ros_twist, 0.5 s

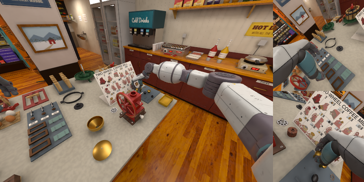R 900 -256 80, 0 0 -100, 64 77 0, 18, tips 22 37 153, 33 75 155, 9 75 155. L 667 424 336, 0 0 -100, -98 -18 0, 83, tips 22 -6 153, 34 -109 155, 9 -109 154. Base. Head -18 37. Camera 214 -27 601, 76 -25 -61, -31 -95 0

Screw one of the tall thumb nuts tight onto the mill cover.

right_twist: {linear: {x: -0.129, y: 0.098, z: 0.143}, angular: {x: 0.00, y: 0.00, z: 1.15}}
right_gripper: {position: 0.003}
right_thumb: {thumb_x: 0.000, thumb_y: 0.000, thumb_z: 0.000}
right_index: {index_x: 0.000, index_y: 0.000, index_z: 0.000}
right_middle: {middle_x: 0.000, middle_y: 0.000, middle_z: 0.000}
left_twist: {linear: {x: 0.000, y: 0.000, z: 0.000}, angular: {x: 0.00, y: 0.00, z: 0.00}}
left_gripper: {position: 0.083}
left_thumb: {thumb_x: 0.000, thumb_y: 0.000, thumb_z: 0.000}
left_index: {index_x: 0.000, index_y: 0.000, index_z: 0.000}
left_middle: {middle_x: 0.000, middle_y: 0.000, middle_z: 0.000}
cmd_vel: {linear: {x: 0.000, y: 0.000}, angular: {z: 0.000}}
head: {pan: 0.00, tilt: 0.00}
